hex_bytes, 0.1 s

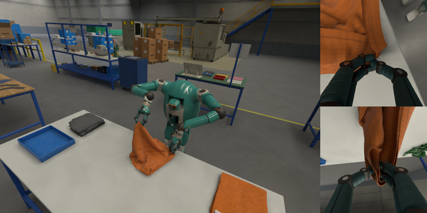R -128 621 925, -30 71 -64, 87 -7 -48, 0, tips 0 -4 141, 12 6 144, -12 6 144. L 150 880 943, -18 98 -9, 87 20 45, 0, tips 0 0 140, 12 -6 145, -12 1 142. Base. Camera 909, 2 45 89, 100 -5 0

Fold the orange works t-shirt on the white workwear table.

8088147F78008017ECFFF80080080080080080080080080081081A7F88007FD7F2FFF800800800800800800800800800800800800
